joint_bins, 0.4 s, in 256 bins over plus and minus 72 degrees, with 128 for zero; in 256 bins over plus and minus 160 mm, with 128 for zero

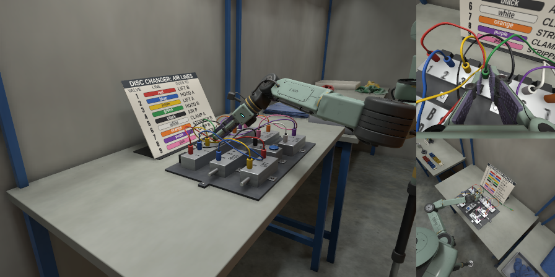R joints -61 98 81 117 118 67 -61, 831 -4 80, 73 -5 -68, -7 -100 1, 15. Torso joints 604. Base. Camera 675 902 362, 20 -93 -31, -98 -21 -2

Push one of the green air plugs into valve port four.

136 132 127 112 104 138 142 0 128 128 128 128
